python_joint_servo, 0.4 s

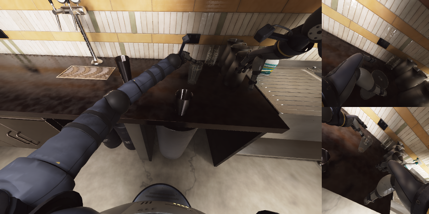R joints 88 61 -55 111 -107 96 -137, 523 -292 1155, 0 0 -100, 100 0 0, 96, tips 15 -12 123, 21 106 124, 4 106 125, -13 107 122, -28 104 102. L joints 76 -3 -60 48 22 -34 112, 800 -131 1109, 43 -82 -38, -89 -45 -4, 96, tips 15 11 123, 23 -99 126, 6 -104 125, -9 -41 66, -21 -39 59. Torso joints 681. Camera 129 6 1391, 67 5 -74, 8 -100 0
right.servo_j([1.535, 1.068, -0.964, 1.939, -1.864, 1.671, -2.382])
right.gripper.move(0.096)
right.move_thumb(0.015, -0.012, 0.123)
right.move_index(0.021, 0.106, 0.124)
right.move_middle(0.004, 0.106, 0.125)
right.move_ring(-0.013, 0.107, 0.122)
right.move_little(-0.028, 0.104, 0.102)
left.servo_j([1.322, -0.055, -1.053, 0.846, 0.377, -0.602, 1.955])
left.gripper.move(0.096)
left.move_thumb(0.015, 0.011, 0.123)
left.move_index(0.023, -0.099, 0.126)
left.move_middle(0.006, -0.104, 0.125)
left.move_ring(-0.009, -0.041, 0.066)
left.move_little(-0.021, -0.039, 0.059)
torso.move(0.681)

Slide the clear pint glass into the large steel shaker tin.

right.servo_j([1.535, 1.067, -0.964, 1.941, -1.864, 1.672, -2.381])
left.servo_j([1.369, -0.159, -1.240, 0.603, 0.401, -0.433, 2.093])
left.gripper.move(0.093)
left.move_thumb(0.015, 0.007, 0.124)
left.move_index(0.024, -0.102, 0.125)
left.move_middle(0.006, -0.102, 0.125)
